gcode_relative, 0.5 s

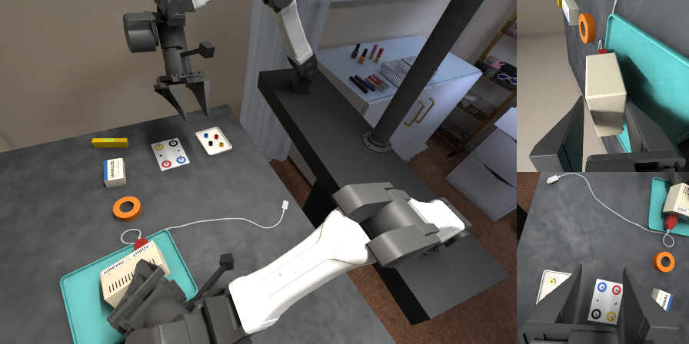R 467 -116 187, -3 53 -85, 96 25 12, 53. L 631 169 61, 51 -74 -44, -26 35 -90, 50. Camera 569 392 601, -33 -56 -76, -92 37 13

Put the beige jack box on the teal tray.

T1 G91 G1 X0.0 Y-0.1 Z0.0
T2 G91 G1 X3.8 Y-1.5 Z-12.2 A7.3 B5.4 C1.0 S63.2
